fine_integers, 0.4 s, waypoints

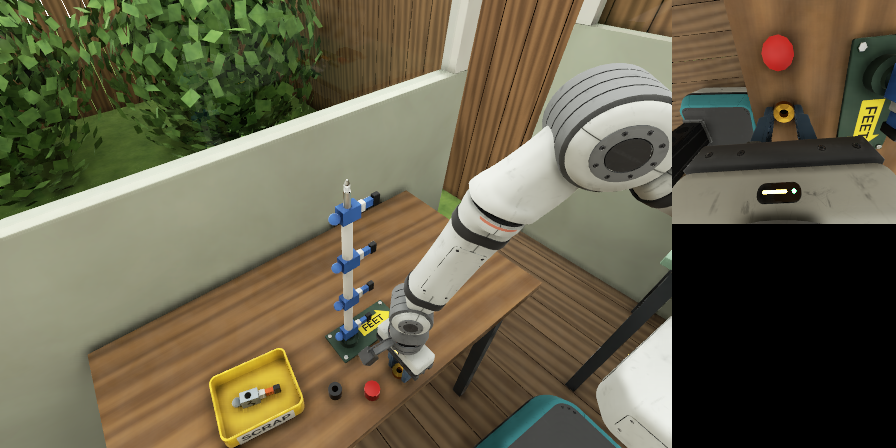R 407 369 15, 0 0 -100, 100 7 0, 29. Camera 174 643 751, 64 -37 -68, -52 -85 -3
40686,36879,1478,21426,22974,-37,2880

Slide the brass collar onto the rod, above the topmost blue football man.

40627,36879,5285,21424,22976,-39,41
